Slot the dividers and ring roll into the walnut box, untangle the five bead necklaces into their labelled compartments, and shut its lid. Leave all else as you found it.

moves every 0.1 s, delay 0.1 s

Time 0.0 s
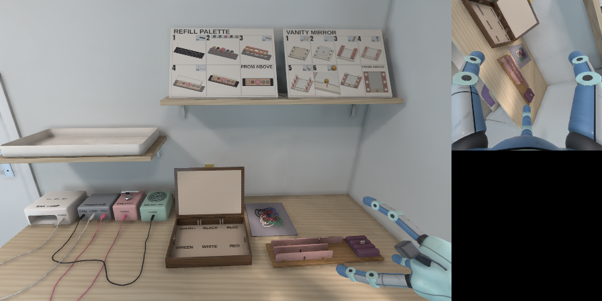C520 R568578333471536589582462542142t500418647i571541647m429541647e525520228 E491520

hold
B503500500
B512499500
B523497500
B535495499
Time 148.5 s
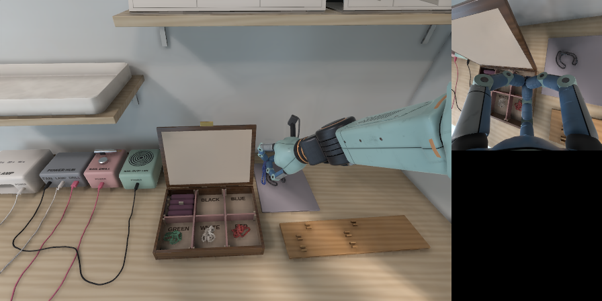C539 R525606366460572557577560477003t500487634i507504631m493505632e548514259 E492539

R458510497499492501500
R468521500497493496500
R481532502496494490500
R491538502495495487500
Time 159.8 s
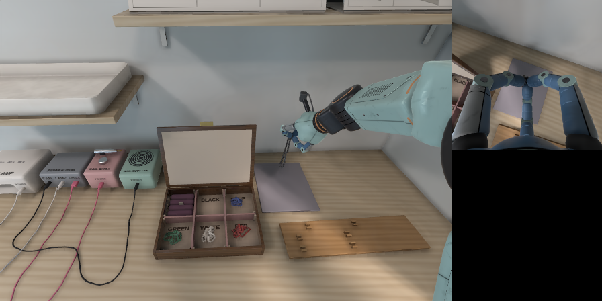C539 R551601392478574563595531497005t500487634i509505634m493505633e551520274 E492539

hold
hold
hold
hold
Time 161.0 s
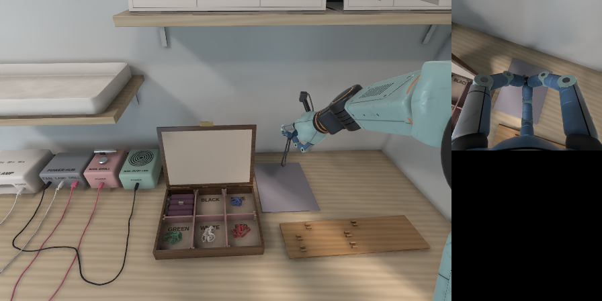C539 R551601392478574563595531497005t500487634i509505634m493505633e551520274 E492539

hold
hold
hold
hold
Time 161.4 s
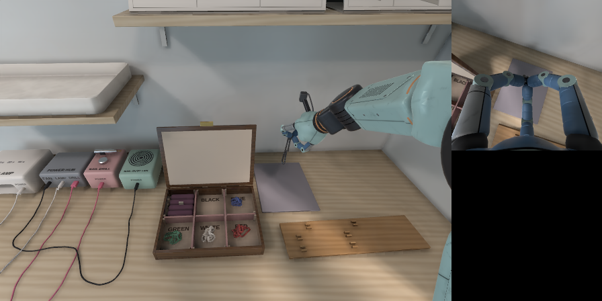C539 R551601392478574563595531497005t500487634i509505634m493505633e551520274 E492539

hold
hold
hold
hold
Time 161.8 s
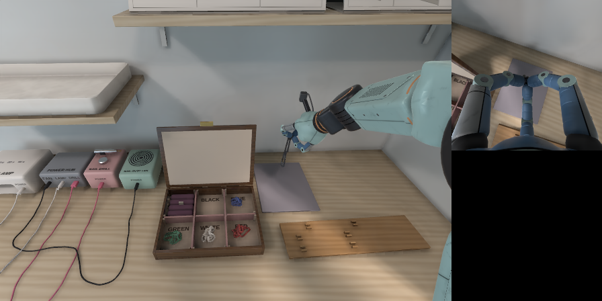C539 R551601392478574563595531497005t500487634i509505634m493505633e551520274 E492539

hold
hold
hold
hold
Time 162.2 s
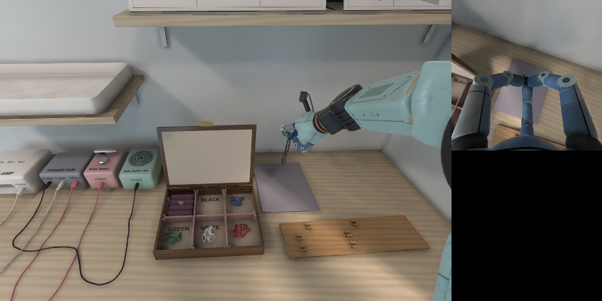C539 R551601392478574563595531497005t500487634i509505634m493505633e551520274 E492539

hold
hold
R493499492500499501500
R485499482500497501500
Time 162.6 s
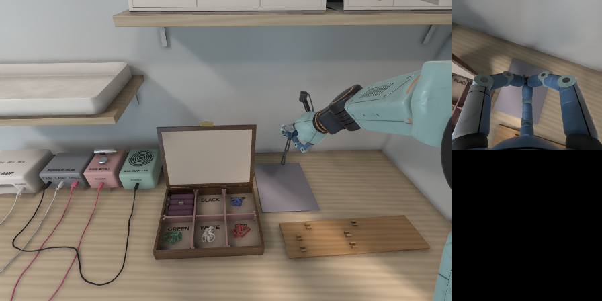C539 R551601392478574563595531497005t500487634i509505634m493505633e551520274 E492539

R477498472499495502500
R472497467499494503500
R468498465499494503500
R464498466498493503500t500508495
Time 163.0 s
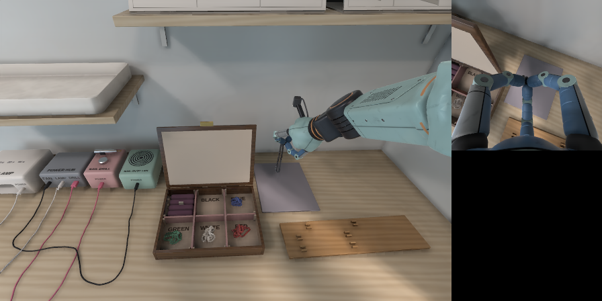C539 R541600381471574561594534503005t500487634i509505634m493505633e549516265 E492539

R461497471498492503500
R458498476498492503500
R455498484499492504500i490494493
R452497490499492504500
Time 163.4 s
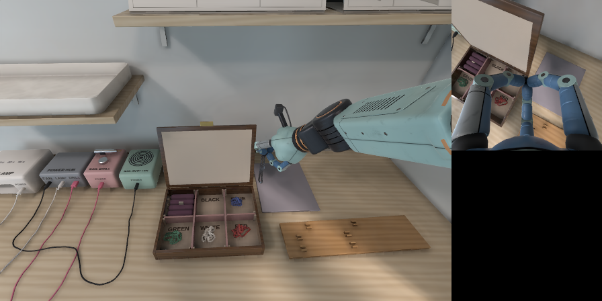C539 R524600367462574556592538512005t500487634i509505634m493505633e547513256 E492539

R451497493498492504500
R451498496498492504500
R451498498499493504500
R452500497499493503500
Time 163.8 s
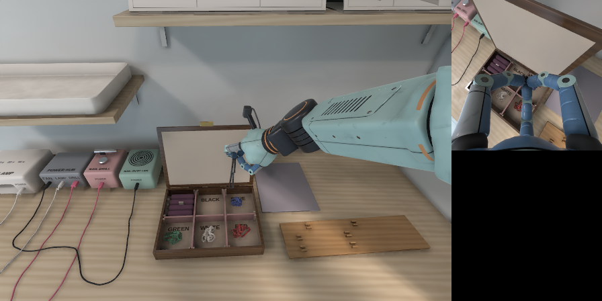C539 R502598364452573550588543522005t500487635i508505634m493505633e546513257 E492539

R459511498497492499500
R470524499495492495500
R483534501494494492500
R494540501494495490500
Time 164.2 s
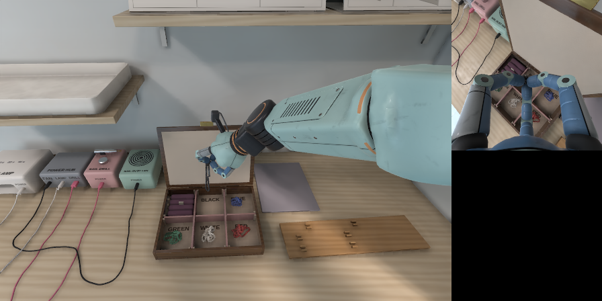C539 R485604362449576541586542529005t500487635i508505634m492505633e542516265 E492539

R498542500493495488500t500509494
R499543500493495487500
R499542501494496488500
R499542501494496488500m508495494
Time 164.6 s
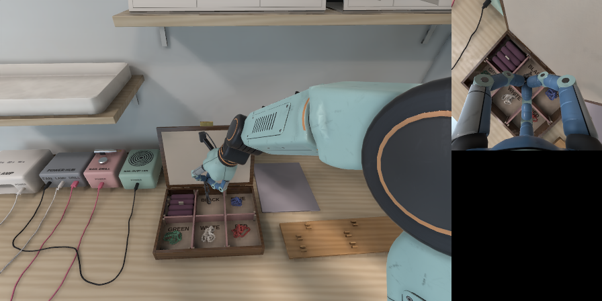C539 R483622362461587529590530532005t500487635i508505634m492505633e537522276 E492539

R499541500494495488500
R499540500494496488500
R499533500495497490500
R498524501496497493500
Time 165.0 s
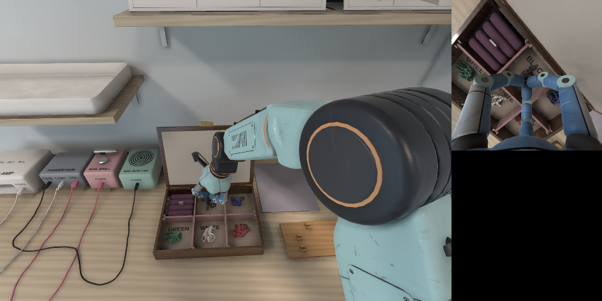C539 R483641362476595518592517536005t500487635i508505634m492505633e530531288 E492539

R499516500498498495500
R500511500499499497500
R500506500499500498500t500506495i494496495m505497496
Rt500501496i501500497m499501498
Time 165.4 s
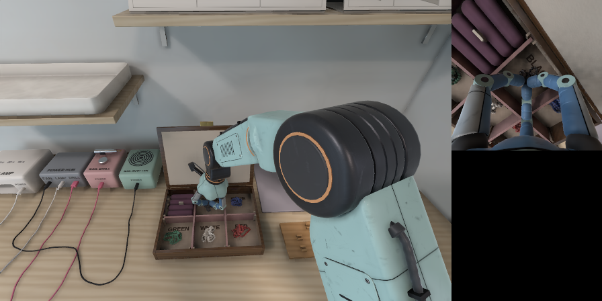C539 R483649362483598513592511538004t500487635i508505634m492505633e526536292 E492540

Rt500497498i506503499m494503500
Rt500497498i506503499m494503500
Ri506503501m494503501
Ri503501500m498501500
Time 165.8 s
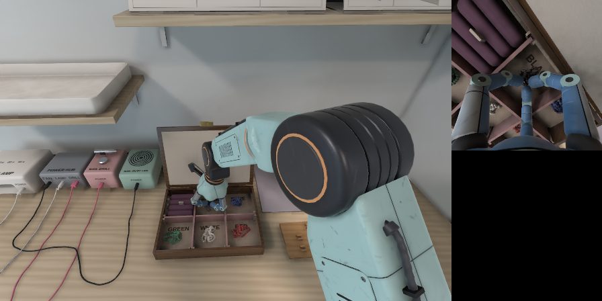C539 R483649362484598513592510538012t500485633i512507632m488507632e526537293 E492539

Ri501500500
hold
hold
R500490500502497499500
R500480500503494497500t500494500i505503500m495503500
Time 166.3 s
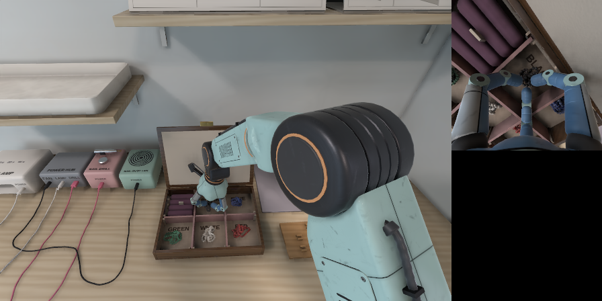C539 R483649362484598513592510538017t500484632i514508632m486508633e526537293 E492539

R499470501505491495500t500484502i515509503m484509503
R499464502507489493500t500483503i515509503
R500462503507488493500
R500464503507487492500
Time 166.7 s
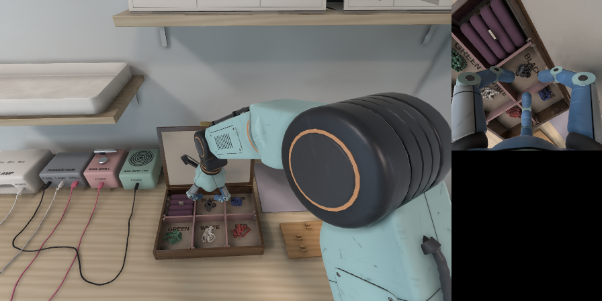C539 R483635363490598520586499552047t500468635i527515635m473515635e527532287 E492540

R499467504508487492500
R499469505508486492500
R500469505508486492500t500501499
R500470504508487492500
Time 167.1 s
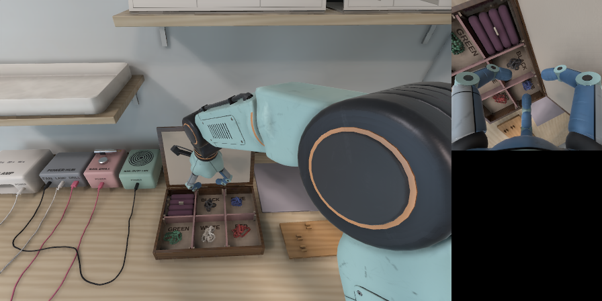C539 R483621365496595530572482567053t500465635i530517635m470517635e528527281 E492539

R499470504508487492500
R499470505508487492500t500499501
R500469505508487492500
R500469505508487492500
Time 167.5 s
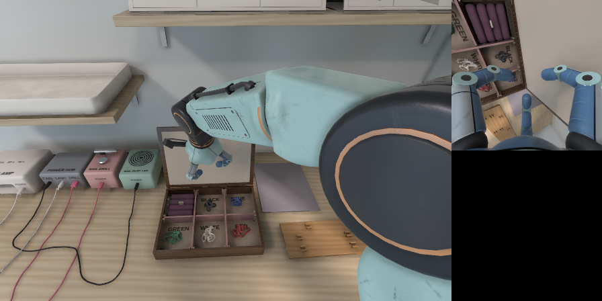C539 R483607367500591541554466577052t500466635i530517635m470517635e530523275 E492539

R500473507508487492500
R499476510508487492500
R499479514508487492500
R499482517508486492500
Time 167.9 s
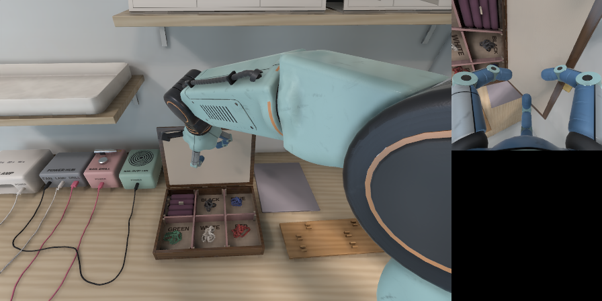C539 R483595371502586552533451580053t500465635i530517635m470517635e531521271 E492540

R499486521508486492500
R499490525508487493500
R499494525507489493500
R500496523506490494500
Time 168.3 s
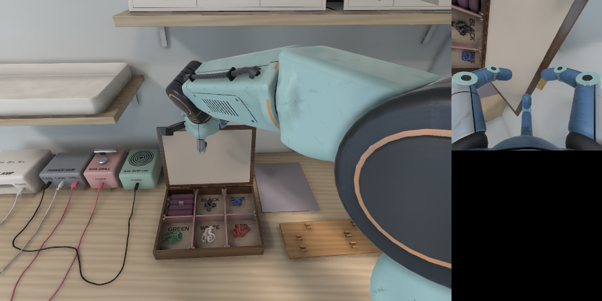C539 R483589381500579561510439579053t500465635i530517635m470517635e531521273 E492539

R500498518505493496500
R499499512504495498500
R499499507502497498500
R500499505501498499500
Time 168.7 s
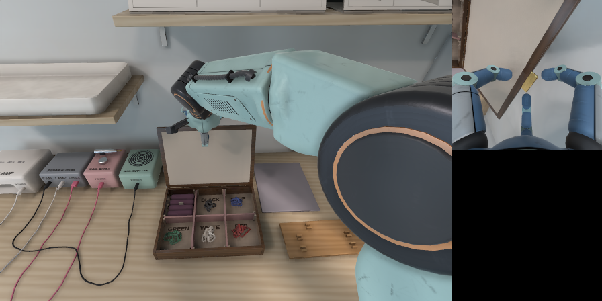C539 R482588389498575566499434575053t500465635i530517635m470517635e530523276 E492540

hold
hold
hold
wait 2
R501509504
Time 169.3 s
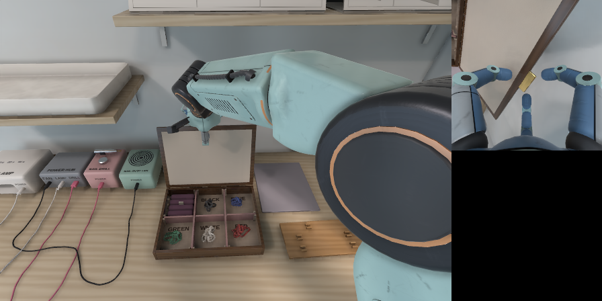C539 R482588389497575567497433575053t500465635i530517635m470517635e530524277 E492539

R503517507
R502520499
R501518485
R500510475501500499500
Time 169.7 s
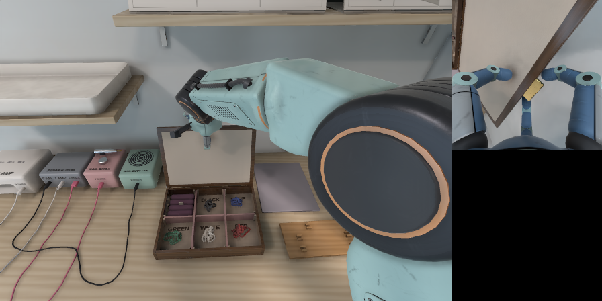C540 R483594390498575566497434575053t500465635i530517635m470517635e529525278 E492540

R500503469501500498500
R500500465501501494500
R499499464502503490500
R498500465502506486500
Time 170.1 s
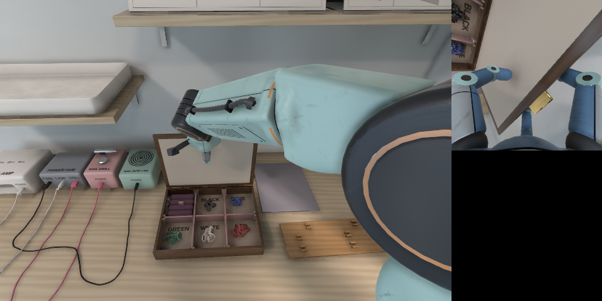C539 R483596378501573568495432573053t500465635i530517635m470517636e532520271 E492539

R498501466502508484500
R499504467502510485500
R500505467503513487500
R501507466503515488500
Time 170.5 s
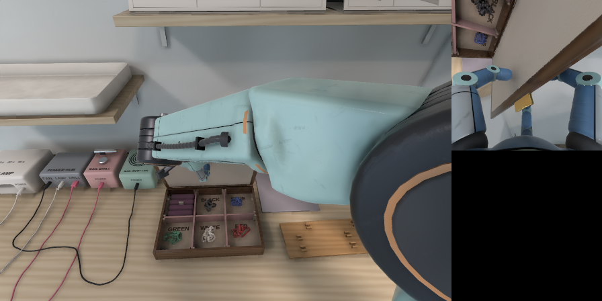C539 R484597363523568569488431572053t500465636i530517635m470517636e528519267 E492540

R501510467502516489500
R502513468502518491500t500501500
R503515468503519493500
R504519468503519497500
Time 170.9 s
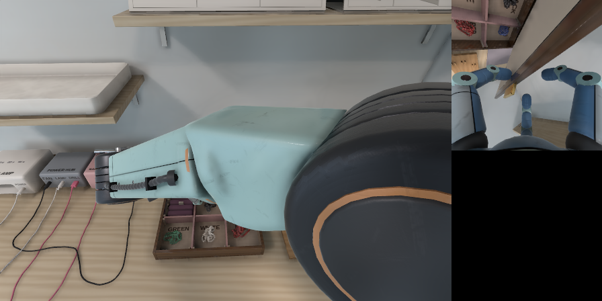C539 R485601348549560563494430571054t500465636i530517635m470517636e520523268 E492539

R505524467503518500500
R506530466504517505500
R506535467505515509500t500502499
R506539472505511512500
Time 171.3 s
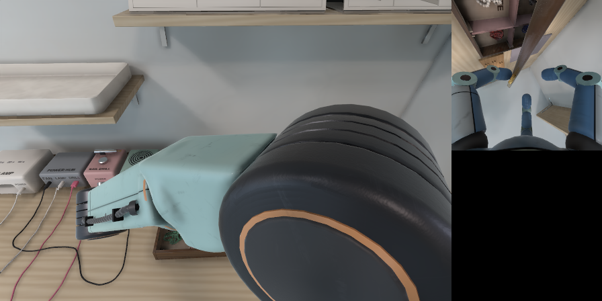C539 R488611333563557552513426566053t500465636i530517635m470517636e512526269 E492540

R506542478504508515500
R505540485504505515500
R504535490504503513500
R503529494503502510500
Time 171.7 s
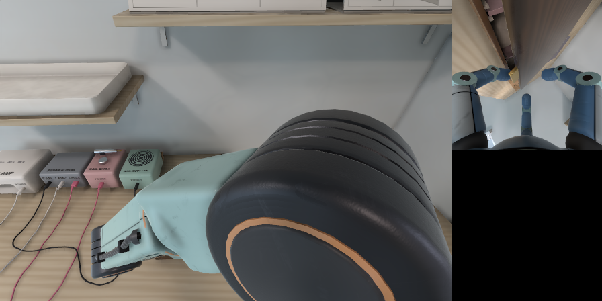C539 R490629323558565550535425556053t500466636i530517635m470517636e510527269 E492539

R502522496502501508500
R501517497501501506500
R501513498500500504500
R501509499500500503500
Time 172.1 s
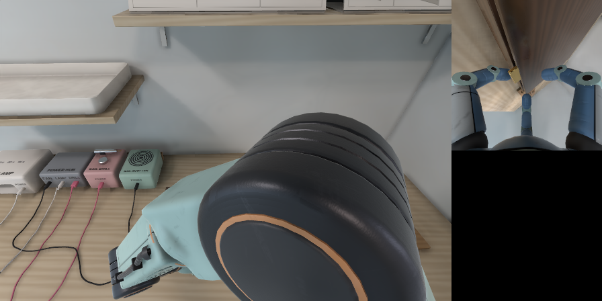C539 R490639321551569551546428552053t500466636i530517635m470517636e509528270 E492540

R501507499501500503500
hold
Rt500499500
hold
